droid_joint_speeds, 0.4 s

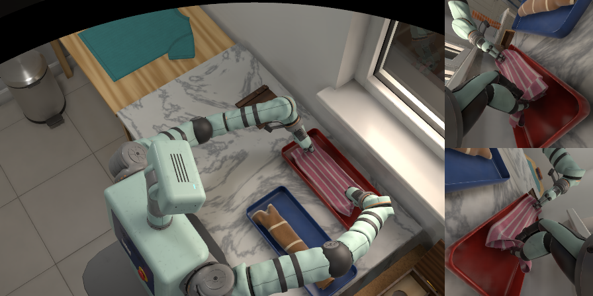R joints 100 48 -118 58 -21 51 58, 647 -184 65, 28 3 -96, -2 100 2, 1, tips 11 33 104, 18 47 104, 4 46 106. L joints 66 23 -27 59 96 -85 -44, 645 66 64, 28 -3 -96, 0 100 -3, 1, tips 13 -28 105, 17 -41 105, 4 -42 105. Torso joints 223. Base. Camera -85 -581 1694, 26 44 -86, 82 -57 -4

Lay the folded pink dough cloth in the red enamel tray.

[-0.26, -0.22, 0.09, -0.39, 0.01, 0.09, -0.17, 1.00, 0.000, 0.000, 0.000, 0.000, 0.000, 0.000, 0.000, 0.000, 0.000, 0.00, -0.14, 0.02, -0.39, -0.08, 0.19, -0.39, 1.00, 0.000, 0.000, 0.000, 0.000, 0.000, 0.000, 0.000, 0.000, 0.000, 0.000, 0.000, 0.000, 0.000]
